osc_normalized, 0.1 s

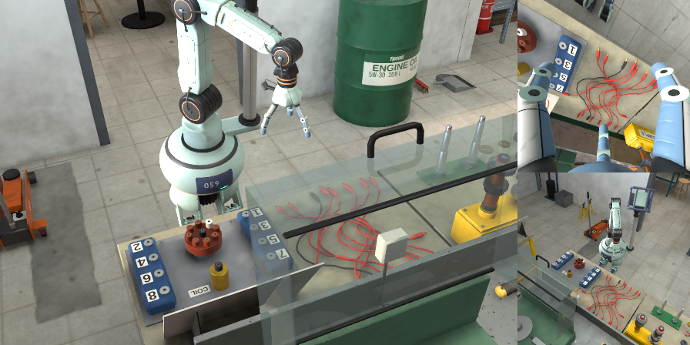R 285 198 356, 0 0 -100, 4 100 0, 142, tips 0 -81 147, 70 41 147, -70 41 147. Base. Camera 1617 -422 1280, -74 29 -60, 38 92 -3

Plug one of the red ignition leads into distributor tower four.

[0.003, 0.057, -0.064, 0.006, 0.011, -0.170, -0.75, 0.000, 0.000, 0.000, 0.000, 0.000, 0.000, 0.000, 0.000, 0.000, 0.000, 0.000, 0.000]
